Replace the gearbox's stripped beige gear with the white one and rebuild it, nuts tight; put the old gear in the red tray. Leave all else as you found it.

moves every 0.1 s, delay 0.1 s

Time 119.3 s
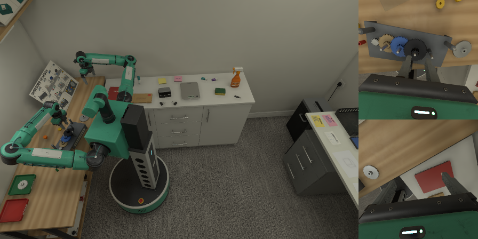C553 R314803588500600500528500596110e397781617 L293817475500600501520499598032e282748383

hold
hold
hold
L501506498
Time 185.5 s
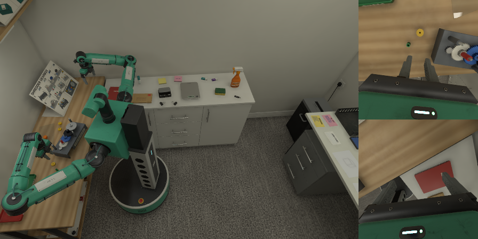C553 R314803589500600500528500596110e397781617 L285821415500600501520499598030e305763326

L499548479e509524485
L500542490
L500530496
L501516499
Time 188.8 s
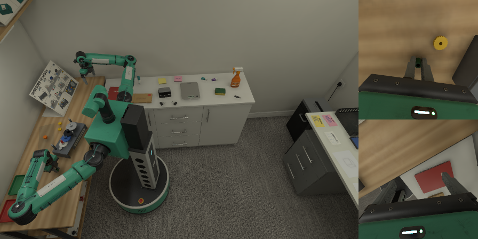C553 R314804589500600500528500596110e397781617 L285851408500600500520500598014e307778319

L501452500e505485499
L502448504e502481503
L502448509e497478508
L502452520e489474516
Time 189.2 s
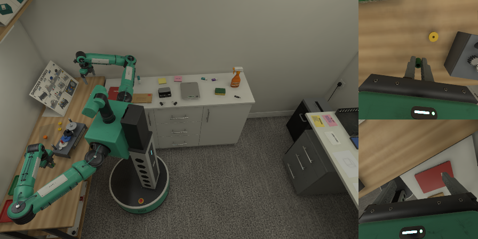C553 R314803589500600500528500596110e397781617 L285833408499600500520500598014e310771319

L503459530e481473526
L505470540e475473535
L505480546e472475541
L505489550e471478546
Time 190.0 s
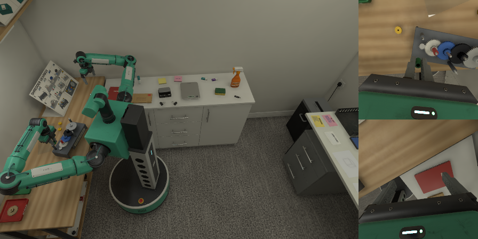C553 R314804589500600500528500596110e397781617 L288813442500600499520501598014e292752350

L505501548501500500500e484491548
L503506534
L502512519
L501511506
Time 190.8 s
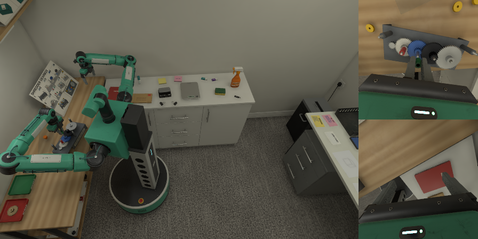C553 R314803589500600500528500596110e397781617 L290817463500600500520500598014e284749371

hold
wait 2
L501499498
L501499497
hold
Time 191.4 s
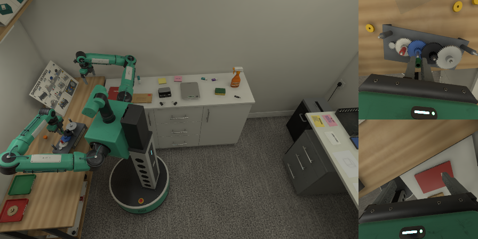C553 R314804589500600500528500596110e397781617 L290817463500600500520500598014e284749371

hold
hold
L500507499
L500513499
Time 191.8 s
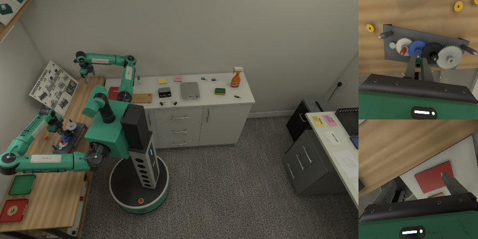C553 R314804589500600500528500596110e397781617 L290817463500600500520500598014e284749371

L500515499
L501511499
L501506499
hold
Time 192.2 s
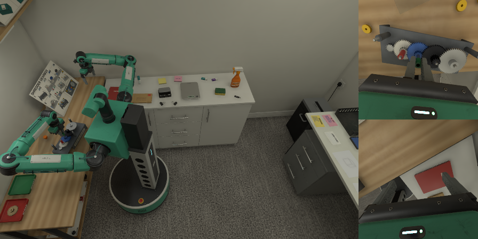C553 R314804589500600500528500596110e397781617 L290823463500600500520500598014e283752371

hold
hold
L501507499
L501515499
L501516498
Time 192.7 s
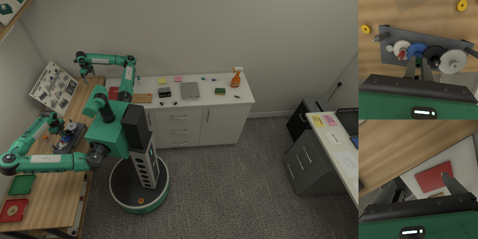C553 R314804589500600500528500596110e397781617 L290824463500600500520500598014e282753372

L500511499
L501505499
L501501499
hold
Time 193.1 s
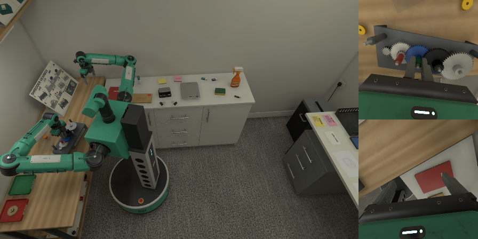C553 R314803589500600500528500596110e397781617 L290829463500600500520500598014e281755372

hold
L501500499501500500512
hold
L501500499500500500500
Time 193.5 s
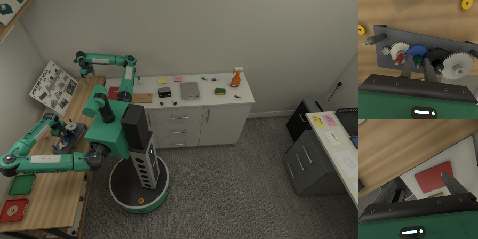C553 R314804589500600500528500596110e397781617 L290829463500600500520500598026e281755372

hold
L501495499
L500488498
L500480498500500500514e505489498
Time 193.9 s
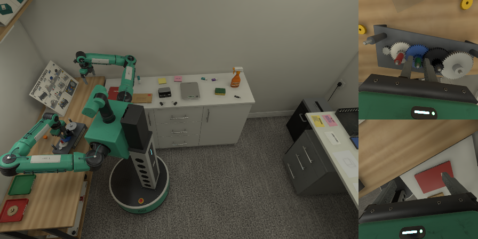C553 R314804589500600500528500596110e397781617 L290828463500600500520500598026e281755372

L501473499
L493470501500497500500
L478473504500492500500
L464482507500488500500
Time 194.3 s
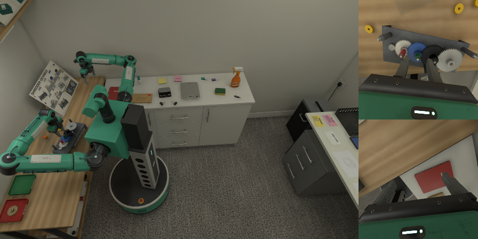C553 R314803589500600500528500596110e397781617 L288818463500600500517500598040e284750371

L455492510500487500500e496501512
L450498511500487500500e495502516
L449500510500486501500
L450504510500486501500
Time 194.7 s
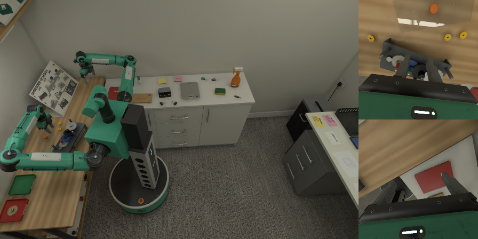C553 R314804589500600500528500596110e397781617 L268815468501600500499500600040e283750375

L451509510501486501500
L454519509501486501500
L460529508500487501500e490518523
L469538506500489501500e491520520
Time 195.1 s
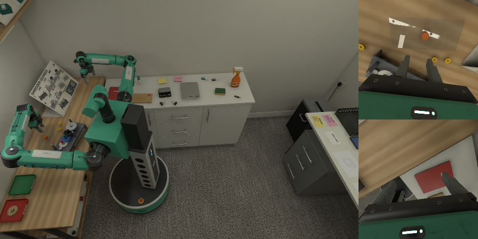C553 R314804589500600500528500596110e397781617 L248820473500600500478500598040e279755384

L479544504500492501500e491523515
L488543502501495501500e492523510
L495534501
L499520499
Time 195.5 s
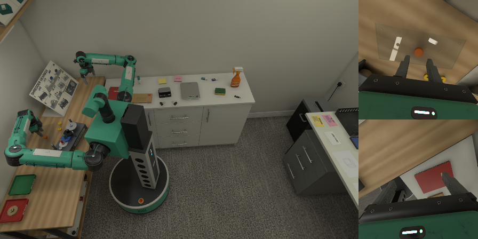C553 R314804589500600500528500596110e397781617 L240838475500600500468500595040e276764390

L501508499500500500500
hold
hold
hold
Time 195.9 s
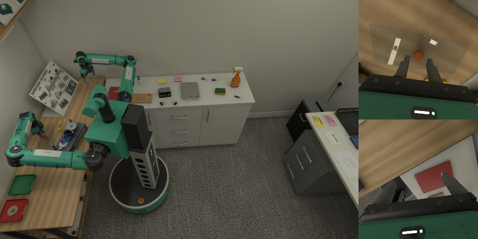C553 R314804589500600500528500596110e397781617 L240841475500600500468500595040e275767390

hold
L501507499
L500514499
L500519499
L501518499
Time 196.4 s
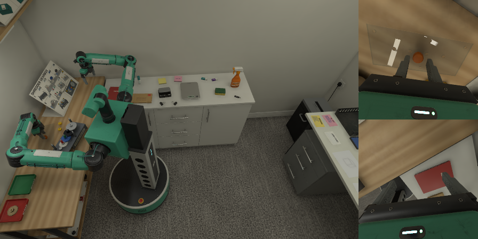C553 R314804589500600500528500596110e397781617 L239845475500600500468500595040e274768391

L502515499
L501510499
hold
L500502499
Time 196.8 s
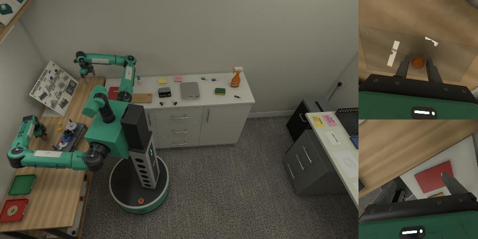C553 R314804589500600500528500596110e397781617 L240851475500600500468500595040e274772391

hold
L501500499500500500460
hold
hold
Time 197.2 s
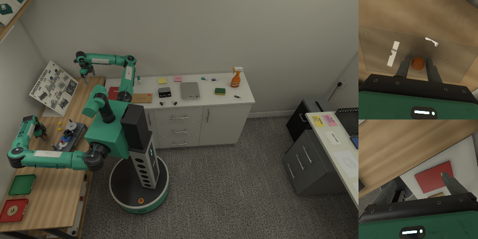C553 R314804589500600500528500596110e397781617 L240852475500600500468500595028e274772391

hold
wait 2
L501485498e502491500
L501471498e503485500
L501455499e505479499
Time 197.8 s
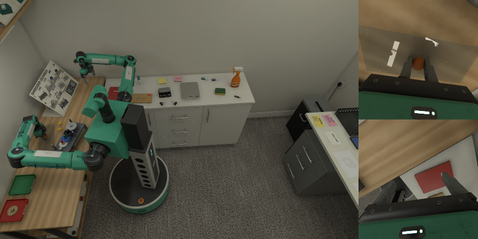C553 R314804589500600500528500596110e397781617 L240850475500600500468500595027e274771391

L501446499e506477499
L501440499e508473500
L502442498
L508444498500501500500
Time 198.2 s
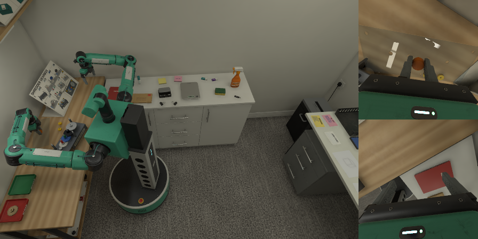C553 R314804589500600500528500596110e397781617 L240829475500600500468500595027e277761390

L516450497500504500500
L533467495500509500500e509481489
L548485494500514500500e508486483
L557496493500516500500e507490481
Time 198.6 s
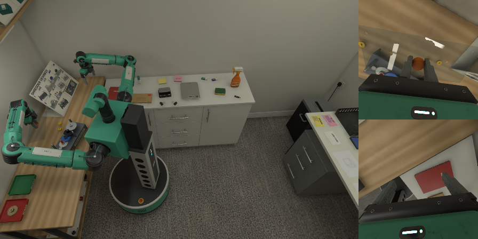C553 R314804589500600500528500596110e397781617 L246810474500600500474500597027e280751387

L558499492500517500500e505494483
L558499492500517500500e505495485
L558500492500517499500e504496489
L557501493500516499500e504496492
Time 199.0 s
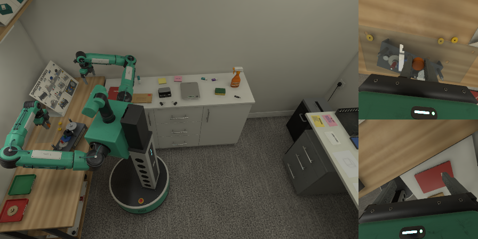C553 R314803589500600500528500596110e397781617 L270809471499600500498500600027e283747379

L554503493500515499500e503497495
L539511495500511500500
L521517497500507500500
L508515498500503499500
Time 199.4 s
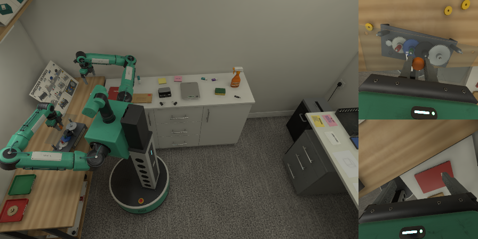C553 R314803589500600500528500596110e397781617 L291811468499600500518500598027e285746376

L503508499
hold
hold
hold
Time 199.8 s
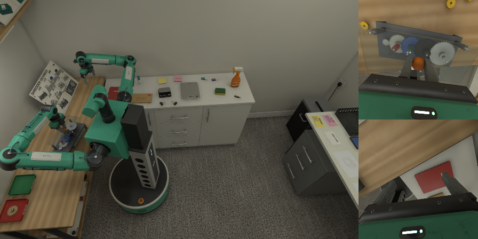C553 R314804589500600500528500596110e397781617 L292816468500600500521500598027e283748376

hold
L500502498
L501505498
L501507499
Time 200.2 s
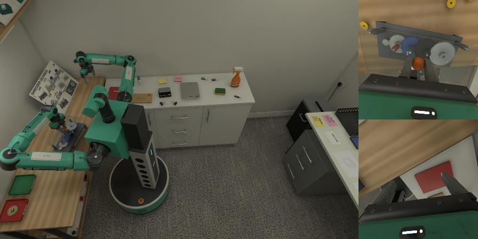C553 R314804589500600500528500596110e397781617 L292816468500600500521500598027e283748376

L501508499
L501506499
hold
hold
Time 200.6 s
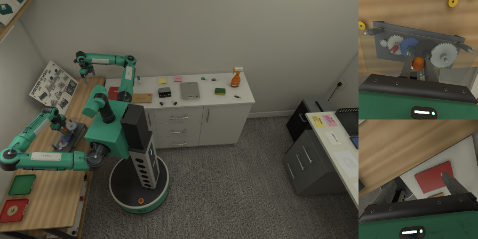C553 R314804589500600500528500596110e397781617 L293819468500600500521500598027e283750377

hold
L501502499
L500505499
L500506499
L501505499
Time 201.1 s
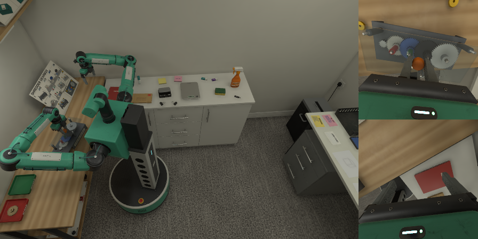C553 R314804589500600500528500596110e397781617 L292821468500600500521500598027e282751377

hold
L501500499
hold
hold
L501501499500500500512
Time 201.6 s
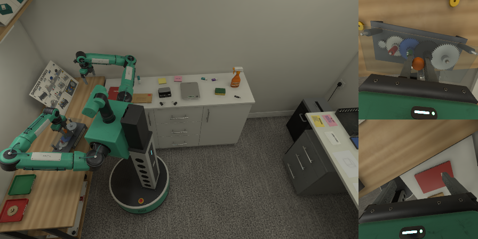C553 R314804589500600500528500596110e397781617 L293822468500600500521500598027e282751377

hold
hold
hold
L501492498500500500497
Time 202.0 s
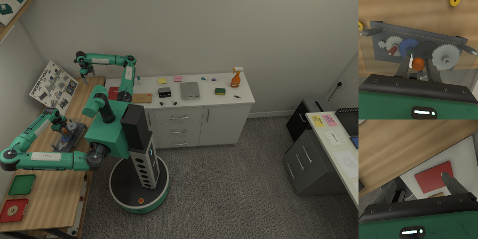C553 R314804589500600500528500596110e397781617 L293822468500600500521500598039e282751377

L501480498e505490498
L494473506500504500500e504489504
L483473518500512500500e499495516
L472481531500517500500e493503528
